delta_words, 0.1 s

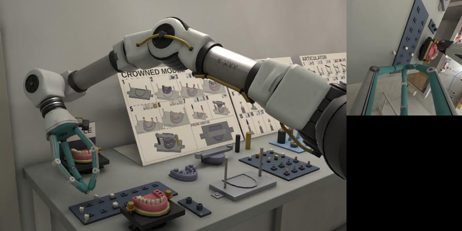R -194 371 778, 46 71 -54, 28 -69 -67, 3, tips 0 -9 199, 7 5 200, -4 2 199. Base. Camera 417, 0 25 97, 100 -1 0

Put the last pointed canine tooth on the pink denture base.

R left 3 away 3 tipaway 13 cw 20 tipright 15 close 3t500503499i496496498m502500499 B500500500
